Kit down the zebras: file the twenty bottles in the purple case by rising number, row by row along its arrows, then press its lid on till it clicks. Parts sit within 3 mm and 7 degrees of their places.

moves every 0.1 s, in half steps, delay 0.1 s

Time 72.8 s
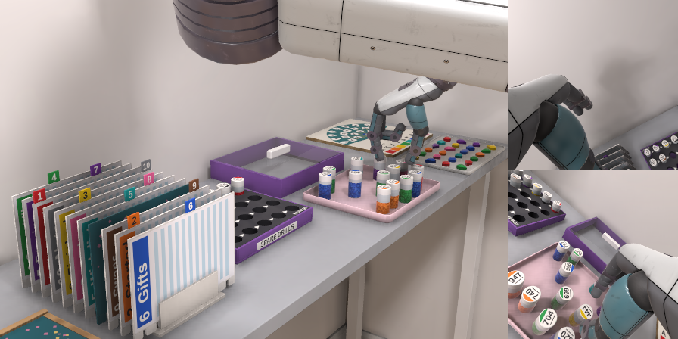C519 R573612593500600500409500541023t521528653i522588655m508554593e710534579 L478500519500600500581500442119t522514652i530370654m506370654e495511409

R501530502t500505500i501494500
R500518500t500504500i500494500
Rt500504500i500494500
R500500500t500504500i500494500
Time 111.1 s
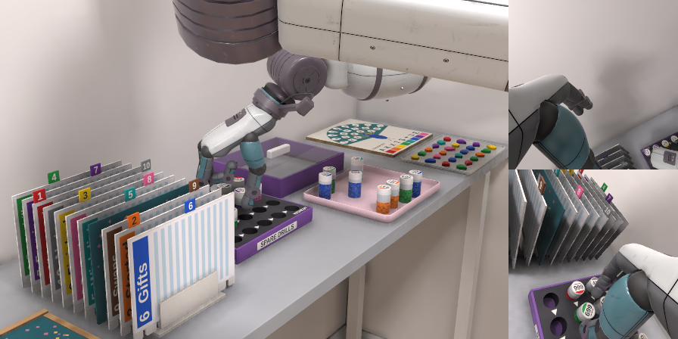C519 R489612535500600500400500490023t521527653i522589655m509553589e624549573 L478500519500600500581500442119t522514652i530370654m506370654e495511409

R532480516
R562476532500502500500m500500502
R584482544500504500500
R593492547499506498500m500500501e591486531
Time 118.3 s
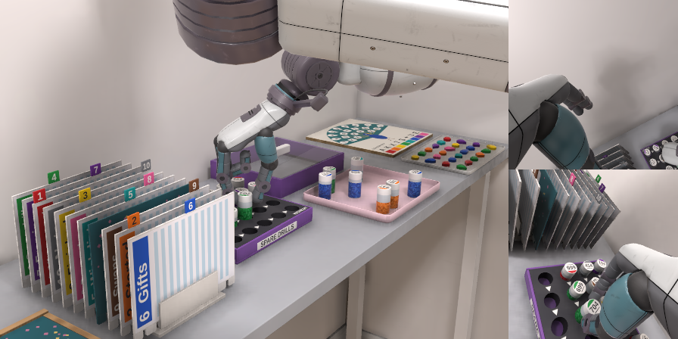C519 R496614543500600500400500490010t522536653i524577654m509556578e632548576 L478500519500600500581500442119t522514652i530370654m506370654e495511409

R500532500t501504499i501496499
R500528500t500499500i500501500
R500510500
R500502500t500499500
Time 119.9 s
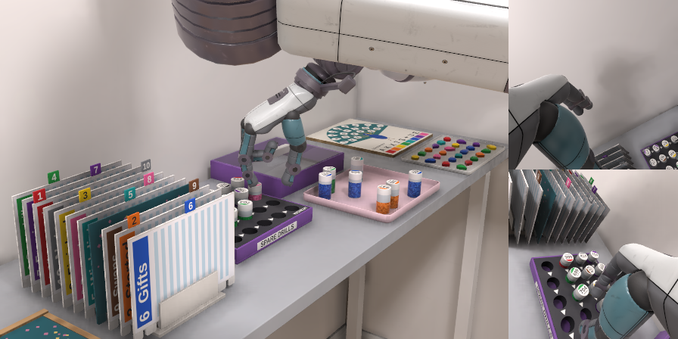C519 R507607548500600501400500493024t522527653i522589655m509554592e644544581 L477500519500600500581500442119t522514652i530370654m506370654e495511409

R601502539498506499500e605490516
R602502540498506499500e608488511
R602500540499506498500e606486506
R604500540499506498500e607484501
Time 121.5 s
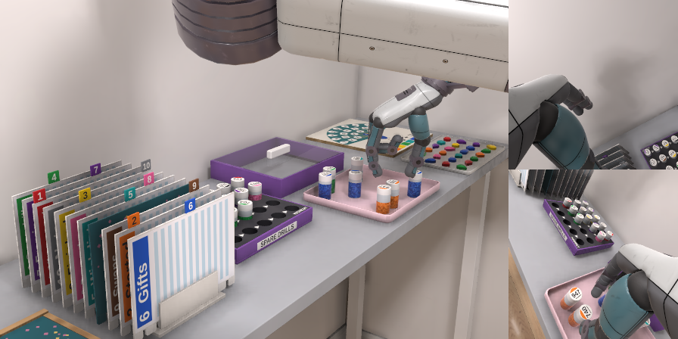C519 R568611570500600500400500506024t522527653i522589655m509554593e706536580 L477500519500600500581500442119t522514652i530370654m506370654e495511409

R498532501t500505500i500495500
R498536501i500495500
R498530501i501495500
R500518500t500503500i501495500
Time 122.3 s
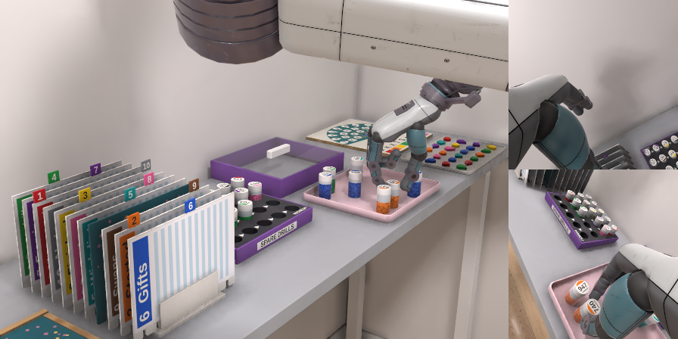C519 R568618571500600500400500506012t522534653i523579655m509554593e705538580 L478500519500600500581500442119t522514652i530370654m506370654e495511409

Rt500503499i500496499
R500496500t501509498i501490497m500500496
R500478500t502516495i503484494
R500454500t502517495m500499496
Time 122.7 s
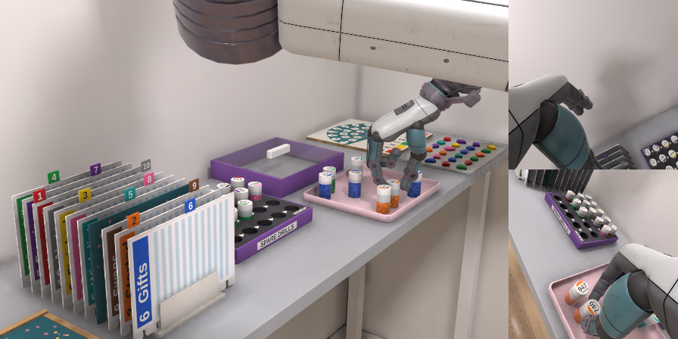C519 R568617570500600500400500506010t521535653i523577655m509555591e705538580 L478500519500600500581500442119t522514652i530370654m506370654e495511409

R500432500t502518495i503483495m500500496
R495424497m500500496
R465438488500498500500m500500496e467486510
R429458480499494498500m500500496
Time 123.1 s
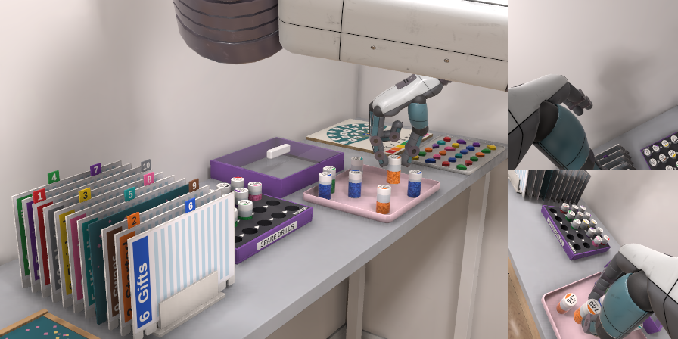C519 R567603570500600500400500506009t521536653i524576655m509554586e706535580 L478500519500600500581500442119t522514652i530370654m506370654e495511409

R402480473499492498500
R391494470500492500500t503518495m500500496
R388500467500494500500e387516513
R390500466500494500500m500501497e385512507
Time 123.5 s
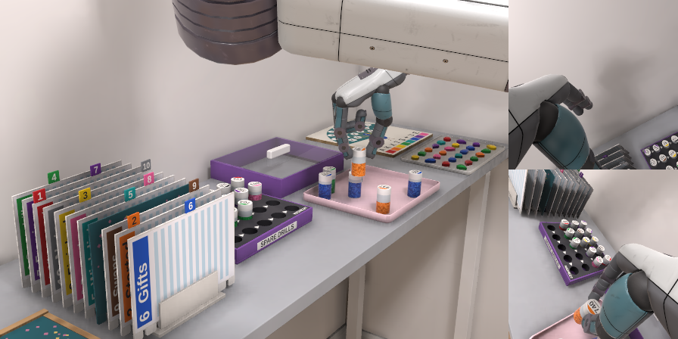C519 R549600565500600500400500501009t521536653i524576655m509554582e688537584 L477500519500600500581500442119t522514652i530370654m506370654e495511409

R392500468501492502500e385508501
R392500468501492502500
R390500468501492502500
R392502468501492502500
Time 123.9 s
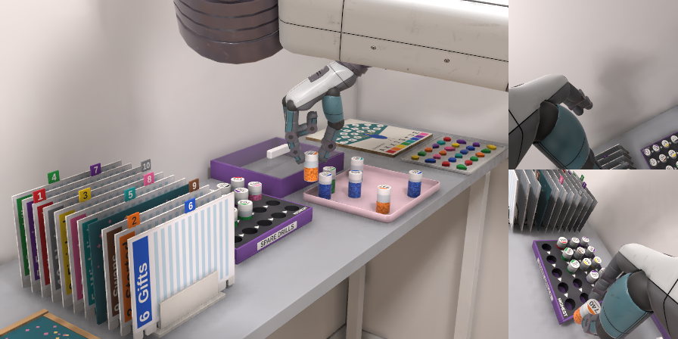C519 R526599559501600499400501496010t521536653i524576655m509555579e664539585 L478500519500600500581500442119t522514652i530370654m506370654e495511409

R399514470501494502500
R413528474502494501500e414516478
R449550484e449520484
R482558495e485522492
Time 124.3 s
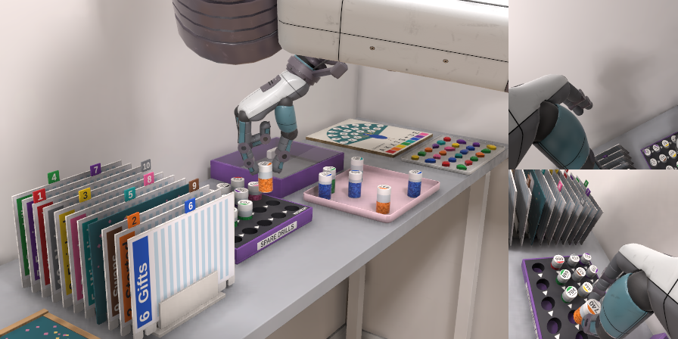C519 R503603552501600500401501490010t521536653i524576655m509555579e642542581 L477500519500600500581500442119t522514652i530370654m506370654e495511409

R502546501
Rt504518495m500500499
hold
hold
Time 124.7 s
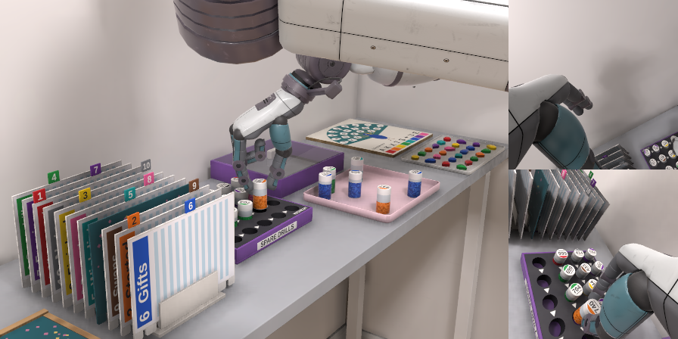C519 R503611552500600500401500490010t521536653i524576655m509555579e639545579 L478500519500600500581500442119t522514652i530370654m506370654e495511409

R500506500
R499510502
R499514502
R498514501
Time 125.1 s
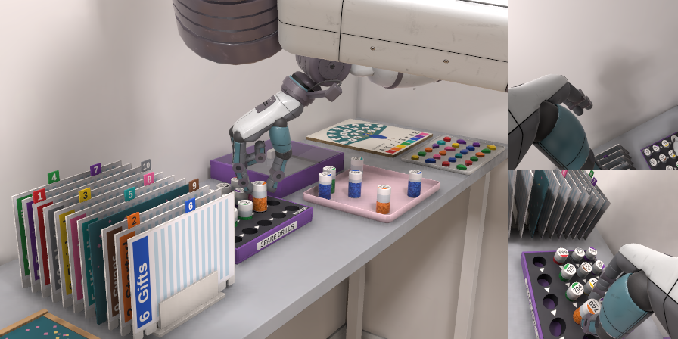C519 R502612552500600500401500490010t522536653i524576655m509555579e639546579 L478500519500600500581500442119t522514652i530370654m506370654e495511409

hold
hold
hold
hold
R500518500t502513497i501487496
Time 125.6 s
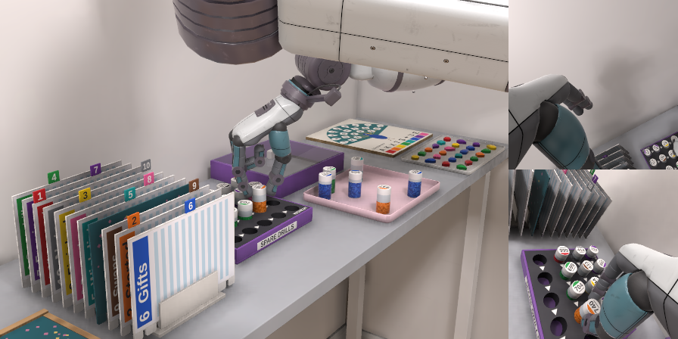C519 R502613552500600500401500490010t522536653i524576655m509555579e639547579 L478500519500600500581500442119t522514652i530370654m506370654e495511409

R502534499t501504499i501496499
R502530499t500499500i500501500
hold
Rt500499500i500501500
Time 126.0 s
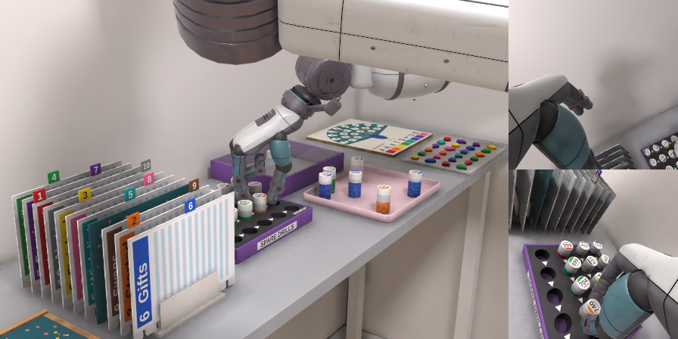C519 R503618552500600500401500490011t522535653i524577655m509555579e639549579 L478500519500600500581500442119t522514652i530370654m506370654e495511409

R500500500
R500498500t500497500i500503500
R500492500t500493500i499509499m500499504
R500474500t500491500i498511499m500500507
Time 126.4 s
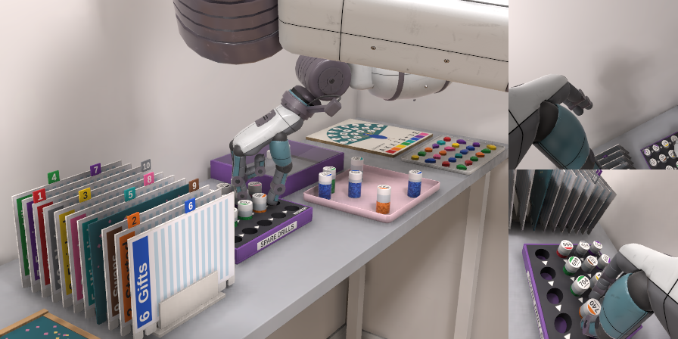C519 R503618552500600500401500490013t522534653i524579655m509555579e639549579 L478500519500600500581500442119t522514652i530370654m506370654e495511409

R500458500t500494500i499508500m500500507
R500460500t500499500i499503500m500500508
R505474503m499500507
R523478520498502501500m499499506e526482511
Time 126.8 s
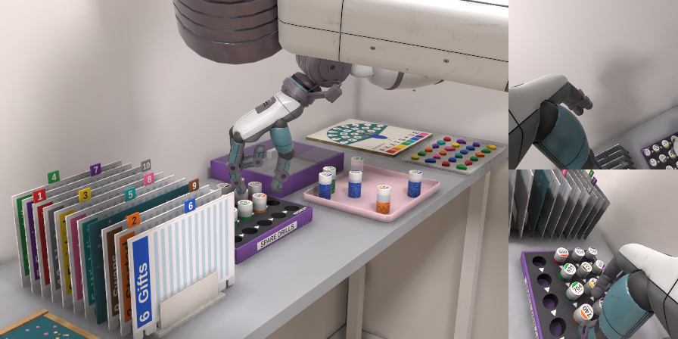C519 R502611552500600501401500490026t522526653i522589655m509555586e639547579 L478500519500600500581500442119t522514652i530370654m506370654e495511409

R544478541498504501500m500500503
R560484555500506500500m500500502
R570494558499506498500
R571500562499506498500e573490514
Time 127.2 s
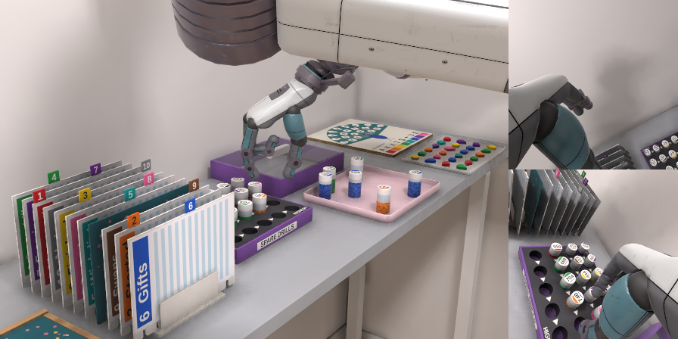C519 R508607557500600500400500492025t522527653i522589655m509554592e648544582 L477500519500600500581500442119t522514652i530370654m506370654e495511409

R569500563500506500500e574488511
R566500561500506500500e574488509
R568504559500506500500e571492506
R563514556499506498500e561498502
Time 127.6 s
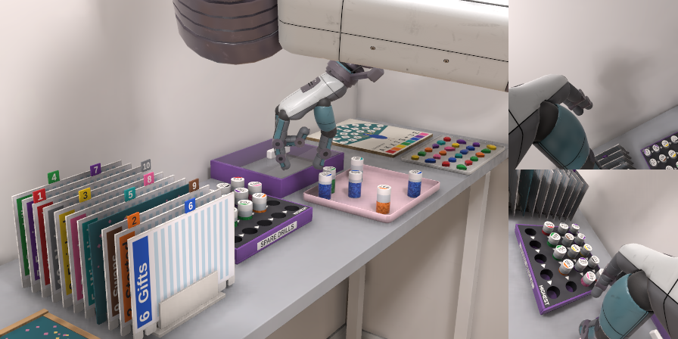C519 R525607572500600500400500497025t522527653i522589655m508554593e664541584 L478500519500600500581500442119t522514652i530370654m506370654e495511409

R555522550499506498500e554498500
R532520530
hold
hold
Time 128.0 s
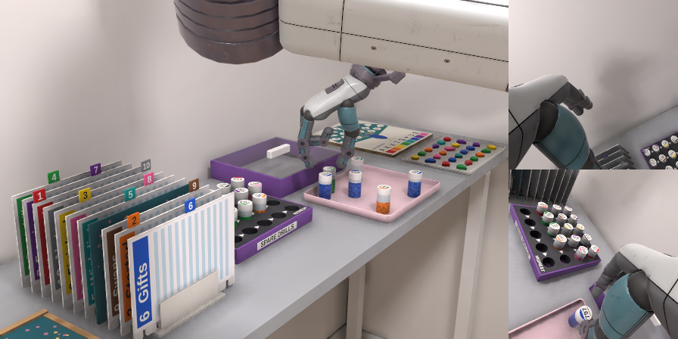C519 R536610581500600500400500501025t522527653i522589654m508554593e675541585 L478500519500600500581500442119t522514652i530370654m506370654e495511409

R499500498
R500502500t500501500i500499500
R500516500t499504500i500496500
R498532501
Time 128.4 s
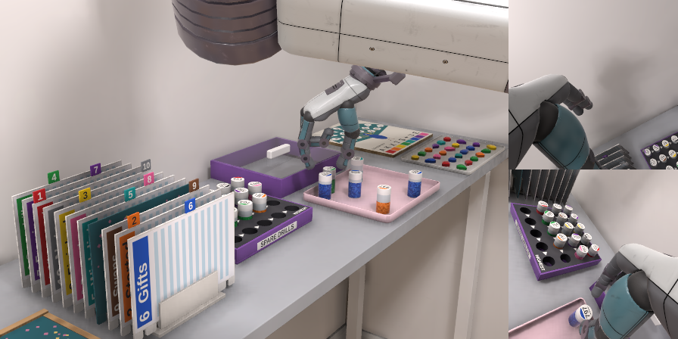C519 R536611581500600500400500501025t522527653i522589654m508554593e675541585 L477500519500600500581500442119t522514652i530370654m506370654e495511409

R498536499t500504500i500496500
R498528499t500504500i500496500
R500516500i500496500
R502508499t500503500i500496500
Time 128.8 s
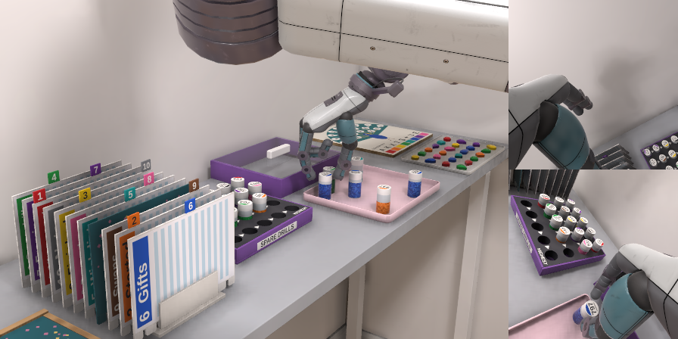C519 R536617581501600500400501501018t521532653i523585655m508554593e674544584 L478500519500600500581500442119t522514652i530370654m506370654e495511409

Rt500504500i500496500
R500500500i500496500
Rt500504500i501496500
Rt500499500i500499500
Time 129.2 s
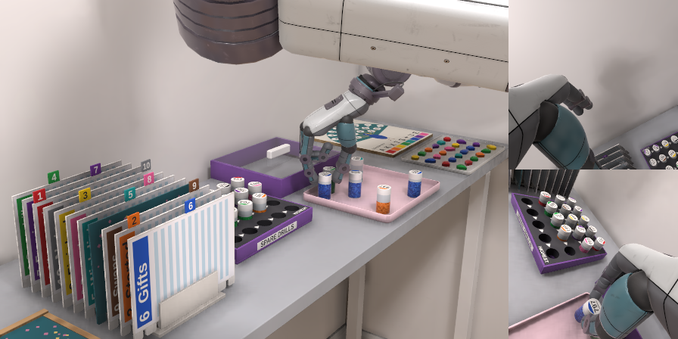C519 R536618581500600500400500501012t521535653i523580655m508554593e674544584 L478500519500600500581500442119t522514652i530370654m506370654e495511409

Rt501506498i501494498m500500499
Rt501513496i502488496m500499496
R500496500t502518495i503484495
R500476500t501516496m500500496
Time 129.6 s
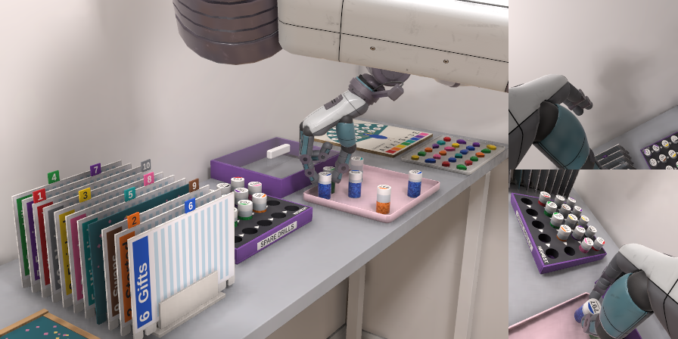C519 R536618581500600500400500501009t522537653i524578654m508554592e674544584 L478500519500600500581500442119t522514652i530370654m506370654e495511409

R500454500m500500496
R500432500t502515496m500500496
R497426497m500500496e501470504
R478436482500496500500e480474504
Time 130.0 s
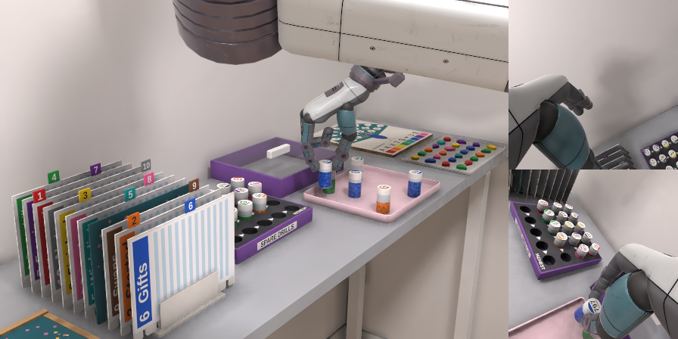C519 R536610581500600500400500501008t521538653i524578654m509554586e675542585 L478500519500600500581500442119t522514652i530370654m506370654e495511409

R456458463500494500500m500500496e459486502
R439482449500494500500
R431494445500492500500m500500496
R431500443500492500500
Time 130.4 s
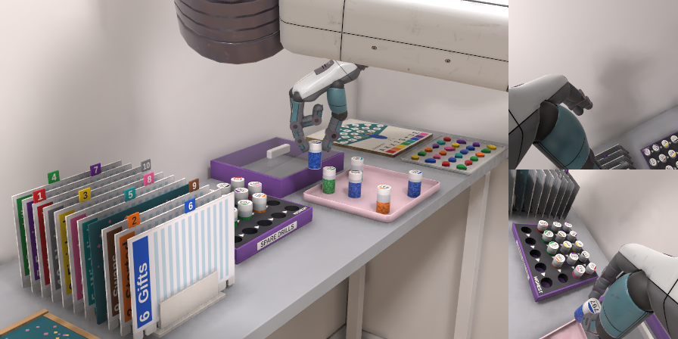C519 R530600576500600500400500498008t521538653i524578654m509554583e668538585 L478500519500600500581500442119t522514652i530370654m506370654e495511409

R431502445500492500500m500501498e426506491
R436512448500492500500e432506489
R446528453500494500500e442514488
R469550472e466524489
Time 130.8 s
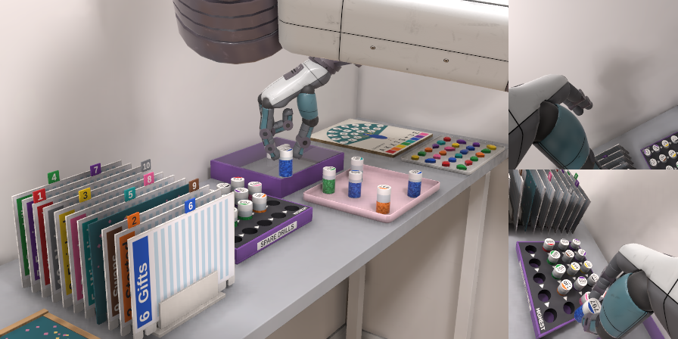C519 R515600565500600500400500492009t521538653i524578654m509555579e652540583 L478500519500600500581500442119t522514652i530370654m506370654e495511409

R489560491e488526493
R501542502
R502518501
hold
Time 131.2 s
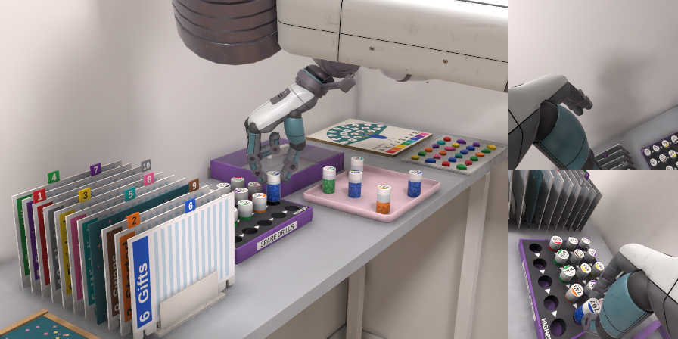C519 R510611560501600500400501490009t521538653i524578654m509555579e647545581 L477500519500600500581500442119t522514652i530370654m506370654e495511409

hold
R500502500t503515496i501485496m500501499
R499506502
R499510502
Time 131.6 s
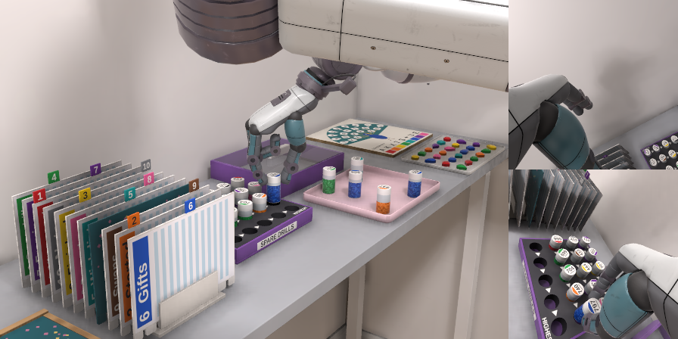C519 R510611560500600500400500490009t521538653i524578654m509555579e647545581 L478500519500600500581500442119t522514652i530370654m506370654e495511409

R498512501
R500510500
hold
hold
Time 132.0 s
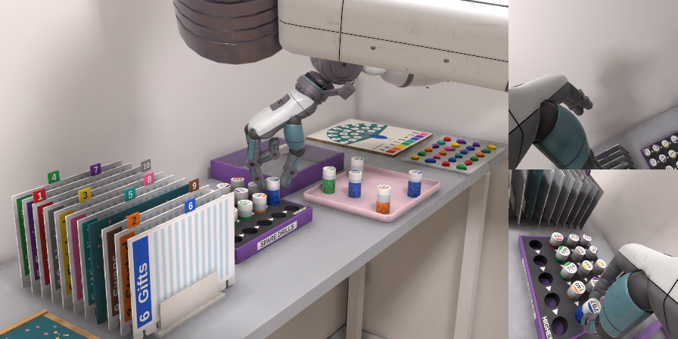C519 R509613560500600500400500490009t522537653i523578655m509556578e647546581 L478500519500600500581500442119t522514652i530370654m506370654e495511409

hold
R500518500t501508498i501492498
R500532500t500499500i500499500
R502528499i500501500
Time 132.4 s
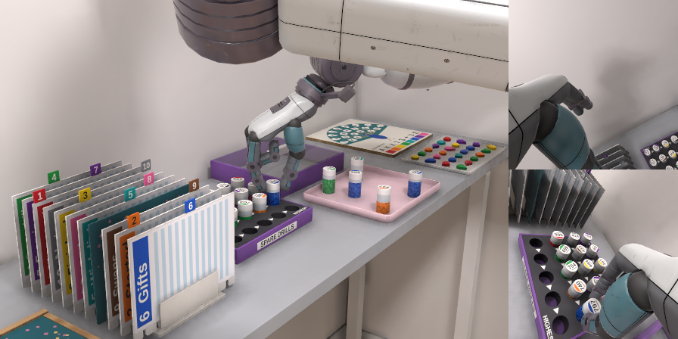C519 R509615560500600500400500490010t522537653i523579655m509556578e647546581 L478500519500600500581500442119t522514652i530370654m506370654e495511409

hold
Rt501500500i500501500
Rt500499500i500501500
R500498500t500495500i499505500m500500501
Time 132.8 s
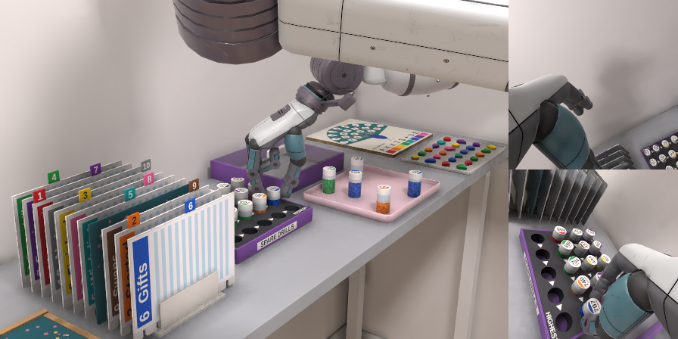C519 R510618560500600500400500490012t522535653i523580655m509556578e647548581 L478500519500600500581500442119t522514652i530370654m506370654e495511409

R498490501t500491500i499509499m500499506
R498468501t500493500i499508500m500499507
R505448503i500504500m500500507e506474507
R535450512i500501500m500500508e539470513
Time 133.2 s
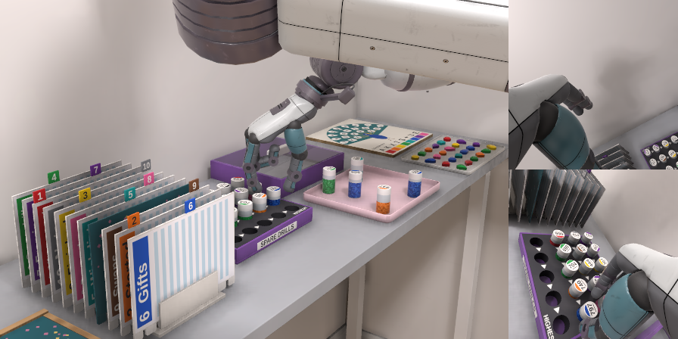C519 R509613560500600500400500490024t522528653i522589655m509555584e647547581 L477500519500600500581500442119t522514652i530370654m506370654e495511409

R568464524500502500500m500500507e570476517
R593482531500504500500m500500503e593484516
R602494534498504501500m500500502e602488511
R605502535498504499500m500500502e604490506
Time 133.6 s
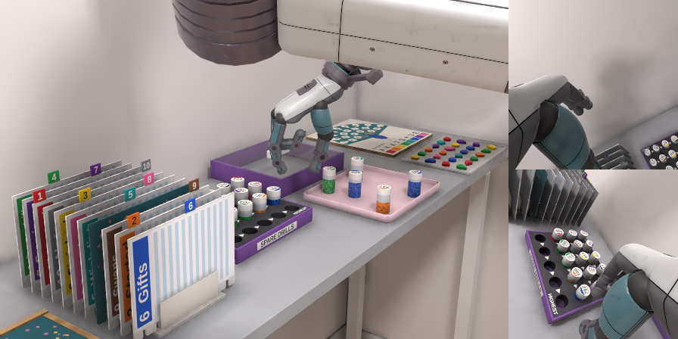C519 R521607564500600501400500492024t522527653i522589654m509555591e660542584 L478500519500600500581500442119t522514652i530370654m506370654e495511409

R603502536499504498500e605486502
R603500536499504498500e604484498
R603500536500504500500e607480493
R605502535499504498500
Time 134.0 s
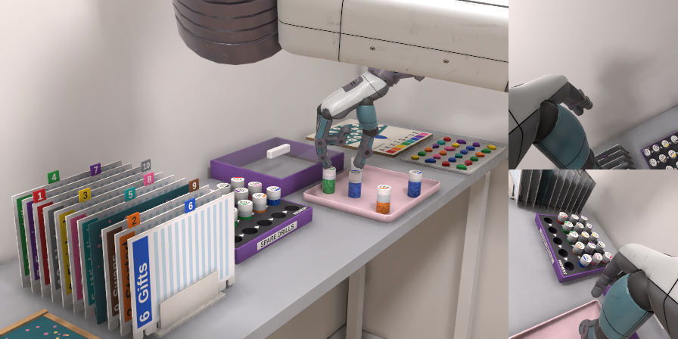C519 R546607573500600500400500495024t522527653i522589654m509555593e682539584 L477500519500600500581500442119t522514652i530370654m506370654e495511409

R605500537499504498500
R605502537498504499500
R601502537498504501500
R593514533499504498500
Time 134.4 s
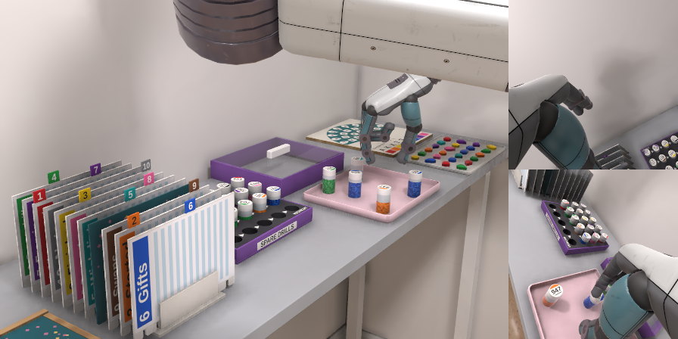C519 R566607579500600500400500498024t522527653i522589654m509555593e704535581 L478500519500600500581500442119t522514652i530370654m506370654e495511409

R581524528499504498500
R549520517
hold
hold
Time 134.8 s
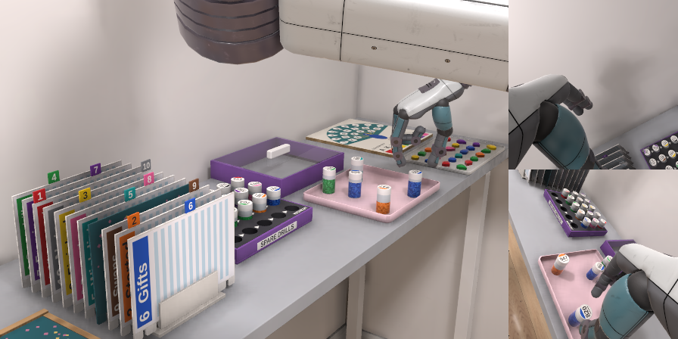C519 R582610585499600500400499500024t522527653i522589654m509555593e719532576 L478500519500600500581500442119t522514652i530370654m506370654e495511409

hold
hold
hold
R501516502t500502500i500498500
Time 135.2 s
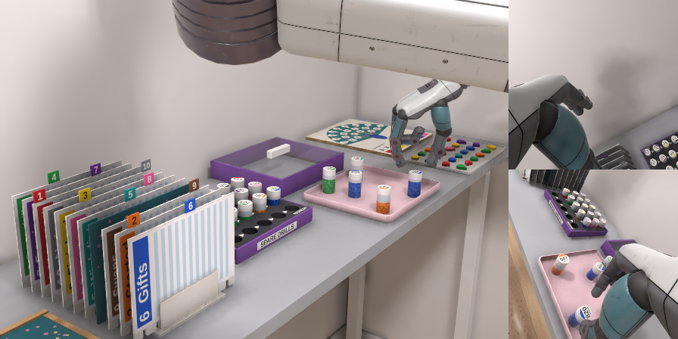C519 R582610585500600500400500500024t522527653i522589654m509555593e719532576 L477500519500600500581500442119t522514652i530370654m506370654e495511409

R499532502t499504500i500496500
R498538501
R498530501t499503500i500496500
R500516500t500503500i500496500
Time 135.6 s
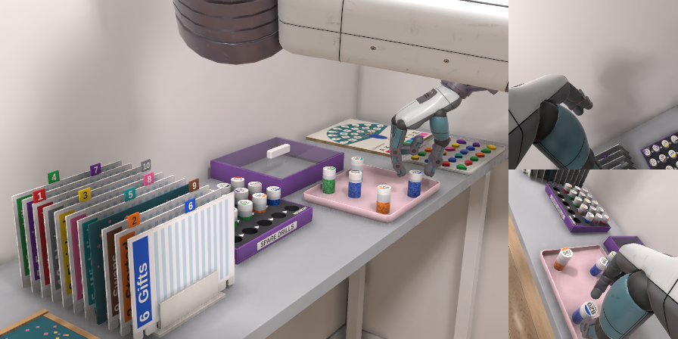C519 R582616585500600500400500500019t521531653i523586654m509555593e718534576 L478500519500600500581500442119t522514652i530370654m506370654e495511409

Rt500503500
Rt500503500i500496500
Rt500503500i500496500
R500502500t500503500i500496500
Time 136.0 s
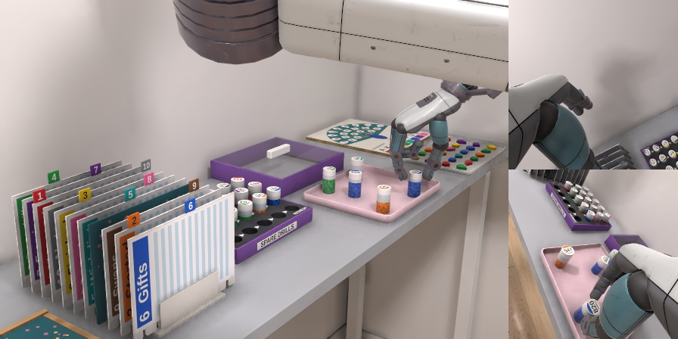C519 R582618585500600500400500500014t521534653i523582655m509555593e717534576 L478500519500600500581500442119t522514652i530370654m506370654e495511409

Rt500503500i500496500
Rt500499500i500501500
Rt501505499i501495499m500500499
Rt501512497i502488497m500499496
Rt502517496i503483495
R500488500m500500496
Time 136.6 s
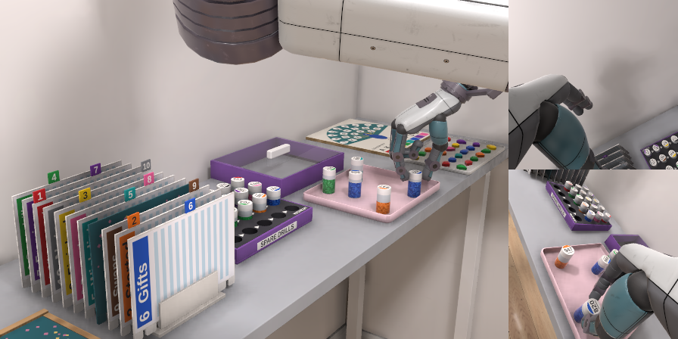C519 R582618585500600500400500500010t522536653i524578655m509555591e717534576 L478500519500600500581500442119t522514652i530370654m506370654e495511409

R500466500t501517495i502484495m500500496
R500442500m500500496
R500424500m500500496
R484428488t502516496m500500496
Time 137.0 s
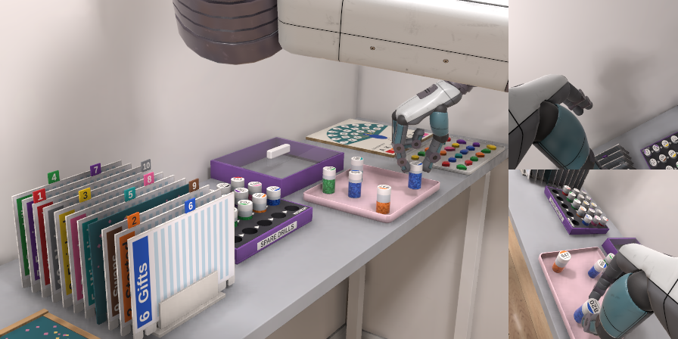C519 R582611585500600500400500500009t521537653i523578654m509554586e718533576 L478500519500600500581500442119t522514652i530370654m506370654e495511409

R457446467e469492514
R431472450500498500500m500500496
R416488442
R411500435499496498500
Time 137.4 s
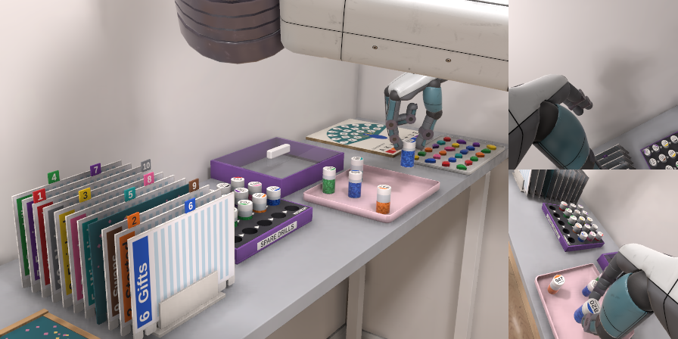C519 R574599579499600500400499500009t521537653i523578654m509554582e713531578 L478500519500600500581500442119t522514652i530370654m506370654e495511409

R411500433m500501498
R411500435e408516519
R411500435501498502500e407512516
R411498435
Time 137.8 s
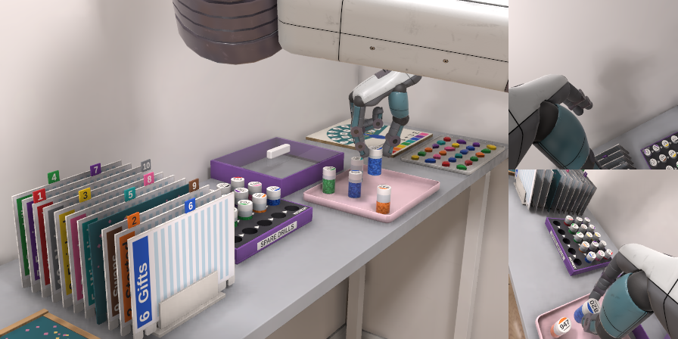C519 R555600566501600500400501498009t521537653i523578654m509555579e694536583 L478500519500600500581500442119t522514652i530370654m506370654e495511409

R411500435501496502500
R411500435
R411500435500498500500e399512499
R412500437500498500500e396508494
